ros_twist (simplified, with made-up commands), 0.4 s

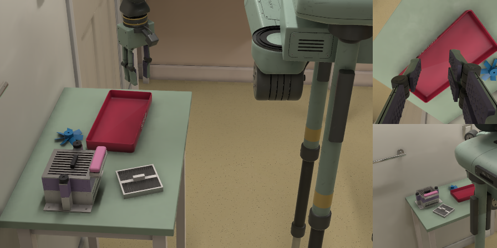R 587 -137 920, -1 -1 -100, 73 69 -1, 38. Base. Camera 328 1284 1690, 8 -84 -54, -100 -9 0

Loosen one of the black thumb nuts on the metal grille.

twist: {linear: {x: 0.157, y: 0.243, z: -0.039}, angular: {x: 0.02, y: 0.00, z: -0.81}}
gripper: {position: 0.038}
cmd_vel: {linear: {x: 0.000, y: 0.000}, angular: {z: 0.000}}
